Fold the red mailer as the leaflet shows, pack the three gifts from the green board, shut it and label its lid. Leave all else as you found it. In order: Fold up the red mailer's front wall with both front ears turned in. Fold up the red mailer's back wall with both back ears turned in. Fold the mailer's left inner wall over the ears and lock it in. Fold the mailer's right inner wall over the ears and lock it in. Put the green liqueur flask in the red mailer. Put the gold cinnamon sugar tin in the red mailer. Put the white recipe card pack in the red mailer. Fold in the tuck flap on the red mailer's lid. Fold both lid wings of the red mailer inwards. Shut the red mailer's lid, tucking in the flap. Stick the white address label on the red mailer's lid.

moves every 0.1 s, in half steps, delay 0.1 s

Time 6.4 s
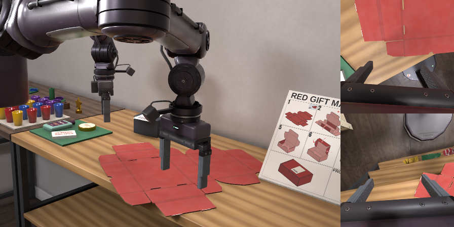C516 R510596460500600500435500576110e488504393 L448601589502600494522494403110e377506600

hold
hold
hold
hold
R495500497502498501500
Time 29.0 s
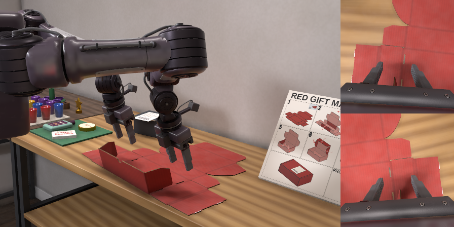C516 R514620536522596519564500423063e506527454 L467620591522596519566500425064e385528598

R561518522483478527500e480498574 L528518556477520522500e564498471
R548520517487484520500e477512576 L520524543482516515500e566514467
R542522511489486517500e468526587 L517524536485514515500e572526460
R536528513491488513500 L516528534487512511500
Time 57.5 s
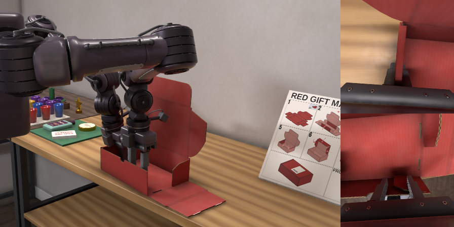C516 R480626535501600500568500426044e502528470 L465636579522596519566500425009e393532595

R560448490506498494496e508462464
R572438460505496496500e512448436
R579452434503492499480e515460415
R586480417498486504500
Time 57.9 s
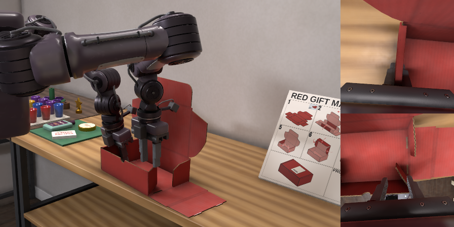C516 R491616531504600504569500427043e504521461 L465636579522596519567500426009e393532595

R589504412495484504477
R590516415495484504500
R591530424497486505497
R592548441498490504500
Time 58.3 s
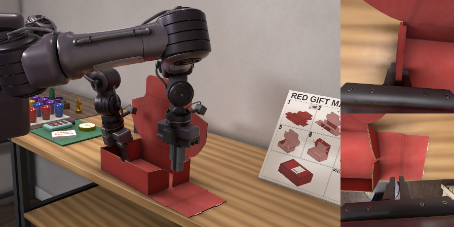C516 R510616513500600502577501436009e506519442 L465636579522596520567500426009e393532595

R589562453497496501495e504520502
R583564465498498499500e505528512
R557546479e505532512
R524522490
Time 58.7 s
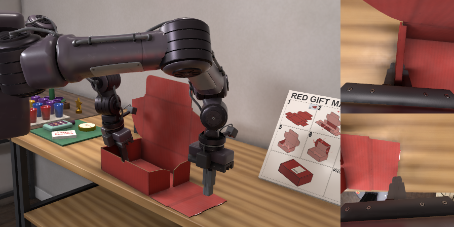C516 R530628502498600501580502439000e507525439 L465636579521596520567500426009e393532595

hold
hold
hold
hold
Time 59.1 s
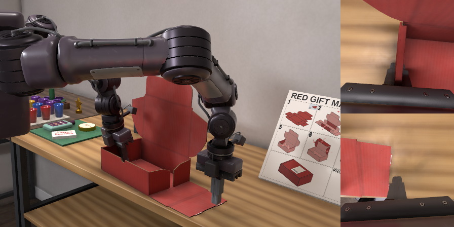C516 R534631500498600501580502440000e507527439 L465636579521596520567500426009e393532595

hold
R498498504
hold
hold
hold
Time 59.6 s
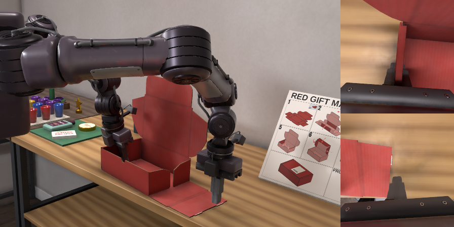C516 R534631501499600501580502439000e507527440 L465636579521596520567500426009e393532595

R497518501
R496536500500502500500
R496536500
R497526501
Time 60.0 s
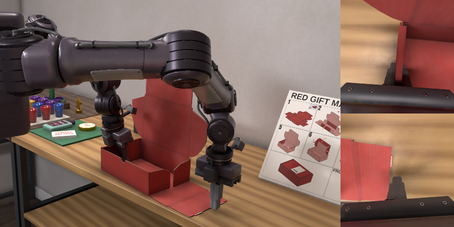C516 R533636501498600501579502439000e507529441 L465636579521596520567500426009e393532595

R492514507
R487504511
R482504515
R484504516502500501500
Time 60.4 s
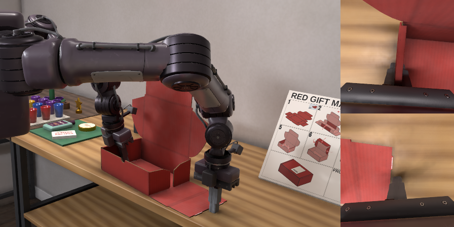C516 R533638501499600500579501438000e507530442 L465636579521596520567500426009e393532595

R485504515505498498500
R487502511512498495500
R490502510523500487500
R490500510531504481500
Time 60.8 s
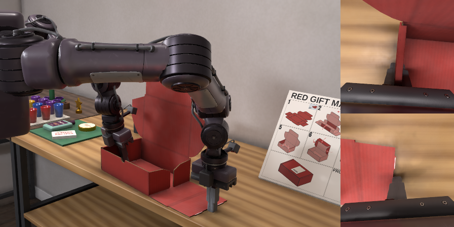C516 R532638502504600505579500439000e507530440 L465636579521596520567500426009e393532595

R488500509532514479500
R488500509531524481500 L497510501
R486498508529532497500
R485498508528536515500
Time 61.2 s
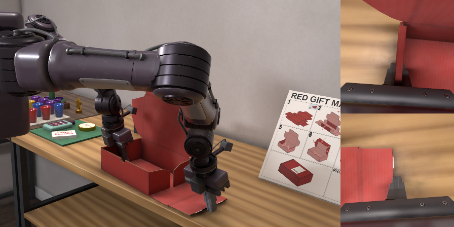C516 R532637502522594525570502428000e505533424 L465636579521596520567500426009e393532595

R486498508528522524500
R485496510529504530510
R486494513530490532508
R487488516527480530522
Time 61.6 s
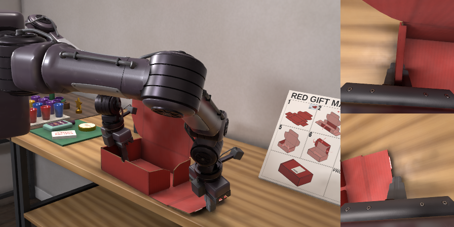C516 R531637503510591541557529423000e502535414 L465636580521596520567500426009e393532595

R489476517520482522500e502496501
R489468519511488513531
R489458517
R483454518502496501540
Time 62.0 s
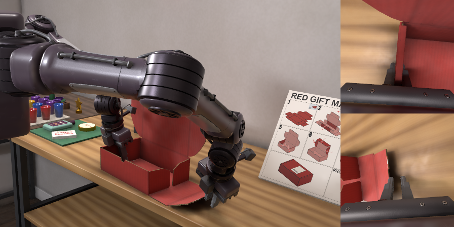C516 R531631504493586551559545433023e501535412 L464636580521596520568500427009e392532595

R481456517
R481458517500500500527
R477460522
R472458530502500501515
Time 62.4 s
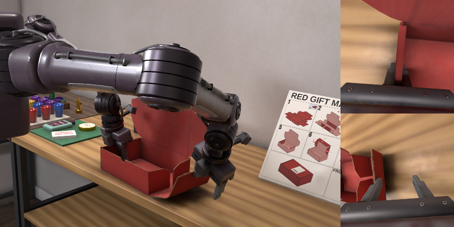C516 R528623508493585552560545434069e500533410 L465636580521596520568501426009e393532595

R465460540
R457466545
R453474549498500499503
R452482551e515486540
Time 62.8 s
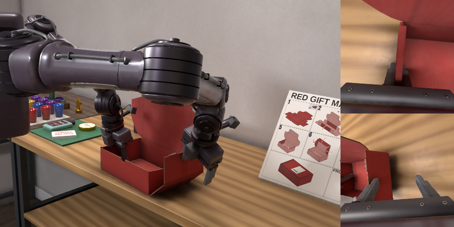C516 R520614516493585552560546434087e501531412 L465636580521596520568501426009e393532595

R454490550
R457498545
R461512542
R463526539500498500493
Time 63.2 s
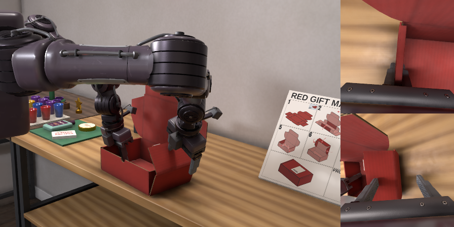C516 R511612526493585552560545434087e504529419 L465636580521596520568501426009e393532595

R465538535
R469540531498500499470
R475526525494500494500
R480510521492500493500
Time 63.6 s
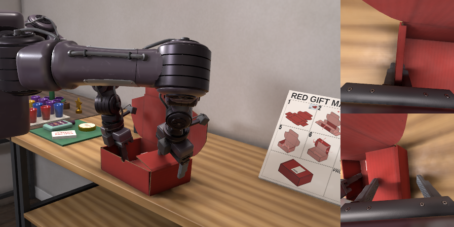C516 R503620535493586551560545434085e506532428 L465636580521596520568501426009e393532595

R487500511
R496500503
hold
hold
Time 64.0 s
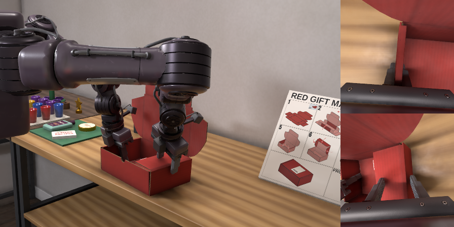C516 R501620537495587549561541432057e507532433 L465636580521596520568500426009e393532595

R501500498498500499500
hold
hold
R502520505485498485500e503486554
R503538511470498472495e502480601
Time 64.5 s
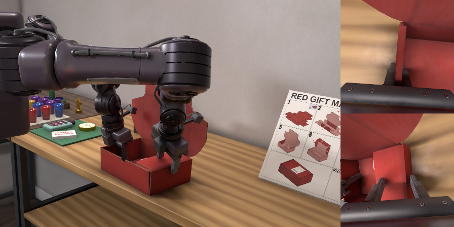C516 R501620537495587548561541432057e507532434 L465636580521596520568500426009e393532595

R505544512462500466500e494486620
R504544505464500466490
R504542497475500475500
R502542496487500486496
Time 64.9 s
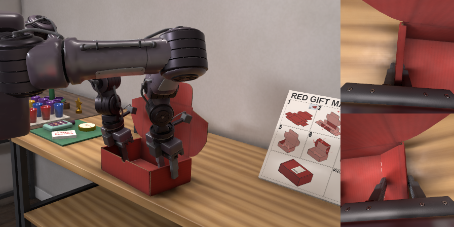C516 R502629539516595525567508427048e506528456 L465636580521596520568500427009e393532595

R505530491
R506514489500500500486
R508502489
R504496493500500500490
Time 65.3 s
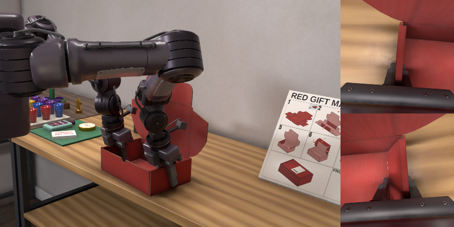C516 R503635537522596520568500426032e505531462 L465636580521596520568500427009e393532595

R507494492498500499490
R507494492498500499490
R505496496498500499490
R501498498498500499491
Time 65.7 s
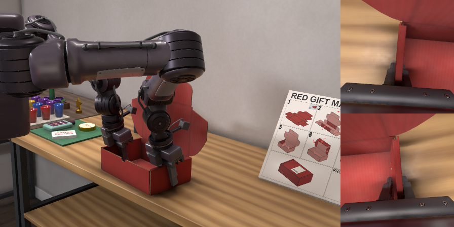C516 R504634536521596520568501426019e505530459 L465636580522596520568500426009e393532595

R498498499499500497492
R497498501499500497494
R495496504500500500495
hold
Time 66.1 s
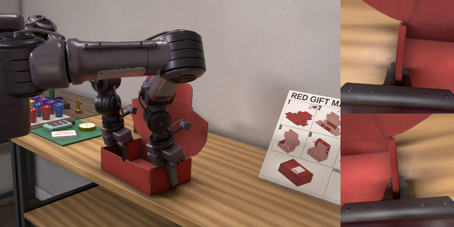C516 R505634535522596519567500426009e505530459 L465636580521596520568500426009e393532595

hold
R495498504
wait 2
R495506504502500501508
R495514504
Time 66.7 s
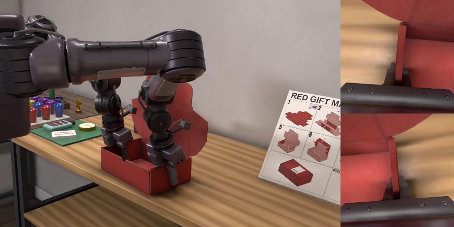C516 R505634535522596519568499426008e505530459 L465636580521596520568500426009e393532595

R494518503
R494524503
R495524502500500500508
hold
